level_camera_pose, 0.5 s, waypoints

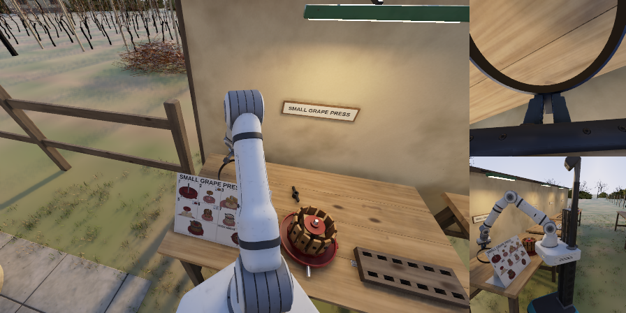R 53 693 742, 27 90 33, -77 0 64, 12. Base. Camera 844, 0 67 75, 100 0 0
R513673436527590533423500564012 B500500500

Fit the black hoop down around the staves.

R557657415538590521452500588001
